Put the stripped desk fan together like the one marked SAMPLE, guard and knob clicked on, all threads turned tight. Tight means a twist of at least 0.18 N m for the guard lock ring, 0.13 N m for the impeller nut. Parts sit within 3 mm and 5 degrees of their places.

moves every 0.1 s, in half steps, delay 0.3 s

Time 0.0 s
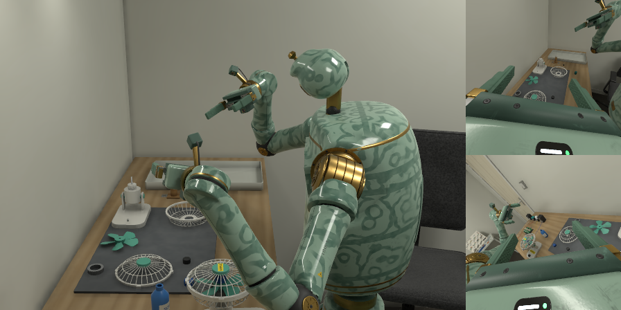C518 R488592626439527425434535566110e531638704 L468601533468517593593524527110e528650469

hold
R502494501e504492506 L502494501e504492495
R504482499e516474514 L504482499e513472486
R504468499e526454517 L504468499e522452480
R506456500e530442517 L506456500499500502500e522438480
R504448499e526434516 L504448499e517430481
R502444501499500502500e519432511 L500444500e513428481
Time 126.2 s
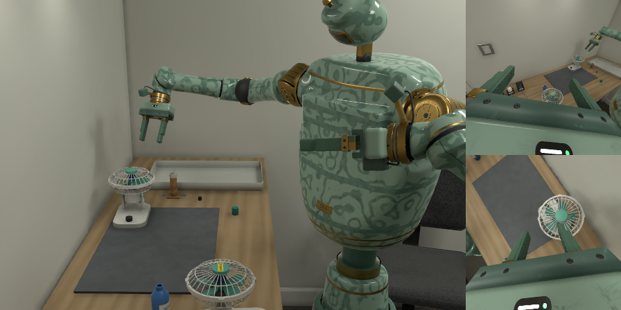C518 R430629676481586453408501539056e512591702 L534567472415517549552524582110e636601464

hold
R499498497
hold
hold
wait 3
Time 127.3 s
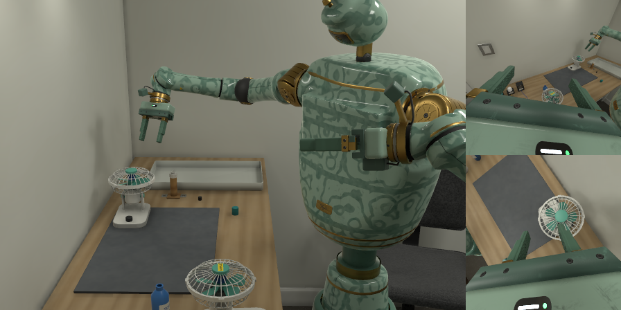C518 R429629676481586453408501539056e511590701 L534567472415517549552524582110e636601464

hold
hold
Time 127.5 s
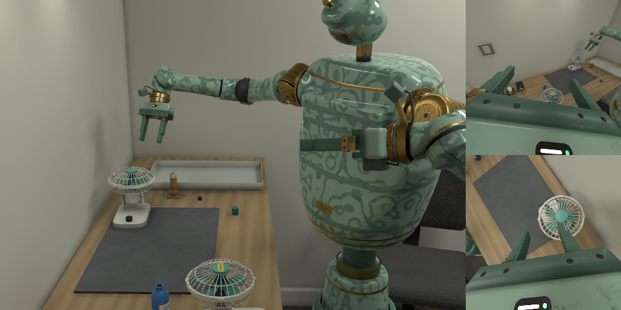C518 R429629676481586453408501539056e511590701 L534567472415517549552524582110e636601464

done
